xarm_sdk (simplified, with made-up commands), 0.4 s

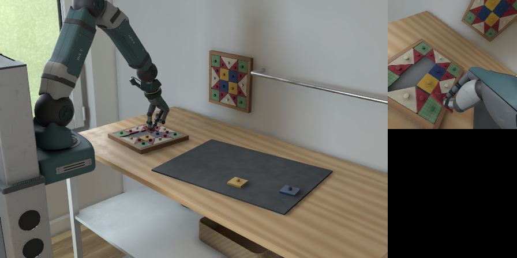R 502 130 87, -32 13 -94, 94 -5 -32, 0, tips 15 33 125, 17 51 125, 7 44 68. Base. Camera -488 -1322 710, 60 73 -34, 77 -64 0
arm.set_servo_cartesian([502.5, 129.8, 87.3, -161.0, -6.1, 85.0])
arm.set_gripper_position(0)
arm.move_thumb(15.2, 33.4, 124.8)
arm.move_index(16.6, 51.4, 125.5)
arm.move_middle(6.6, 44.2, 67.9)
base.move(0.0, 0.0, 0.0)

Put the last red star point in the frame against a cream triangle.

arm.set_servo_cartesian([490.1, 203.5, 81.2, -171.7, 3.8, 120.6])
arm.set_gripper_position(3)
arm.move_thumb(15.9, 37.8, 123.4)
arm.move_index(16.9, 51.7, 124.4)
arm.move_middle(6.6, 43.7, 68.6)
